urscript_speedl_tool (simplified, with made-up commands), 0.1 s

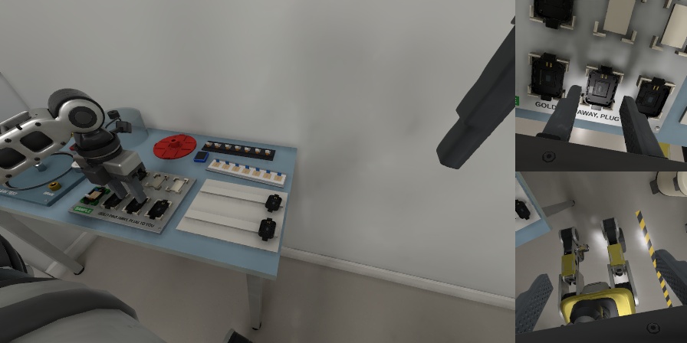R 184 74 81, 0 100 0, 91 0 -42, 110. L -298 355 311, 0 100 0, 97 0 -24, 42. Base. Head 25 42. Camera 407, 0 67 74, 100 0 0

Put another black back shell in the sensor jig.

right: speedl(in_tool([0.000, 0.000, 0.000, 0.00, 0.00, 0.00]), a=5)
right: rq_move(0)
left: speedl(in_tool([-0.002, 0.000, -0.142, 0.00, 0.00, 0.00]), a=5)
left: rq_move(157)
set_base([0.000, 0.000, 0.00])
set_head([0.00, 0.00])
